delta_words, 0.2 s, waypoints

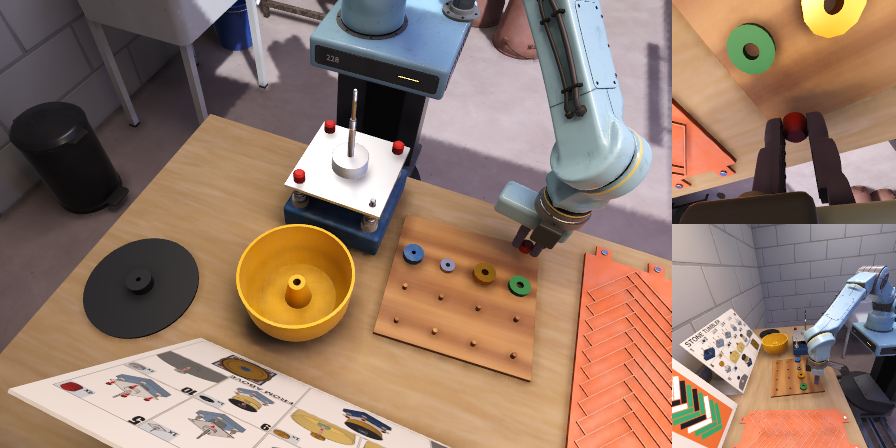R 315 558 360, 0 100 0, -82 0 57, 17. Base. Camera 605, 2 82 58, 100 -3 0

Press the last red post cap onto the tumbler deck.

R left 25 up 45 away 3 close 17 B500500500
